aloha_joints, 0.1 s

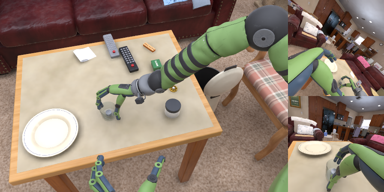R joints -12 54 -15 94 144 24 -140, 794 -87 757, 24 40 -89, 96 6 28, 68, tips 15 -2 145, 23 82 144, 6 80 144. L joints -5 -1 0 147 -10 -34 61, 542 130 1032, 51 -78 -37, -84 -54 0, 118, tips 15 27 141, 23 -110 144, 6 -110 144. Torso joints 354. Camera 411 296 1564, 30 -51 -80, -86 -51 0
[-0.093, -0.013, -0.004, 2.564, -0.167, -0.599, 1.073, 1.00, 0.015, 0.027, 0.141, 0.023, -0.110, 0.144, 0.006, -0.110, 0.144, -0.205, 0.937, -0.257, 1.637, 2.513, 0.411, -2.435, 0.57, 0.015, -0.002, 0.145, 0.023, 0.082, 0.144, 0.006, 0.080, 0.144, 0.354]

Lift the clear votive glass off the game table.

[-0.093, -0.013, -0.004, 2.565, -0.167, -0.599, 1.072, 1.00, 0.015, 0.027, 0.141, 0.023, -0.110, 0.144, 0.006, -0.110, 0.144, -0.203, 0.847, -0.243, 1.671, 2.464, 0.365, -2.397, 0.44, 0.016, 0.013, 0.147, 0.022, 0.068, 0.142, 0.006, 0.072, 0.142, 0.354]
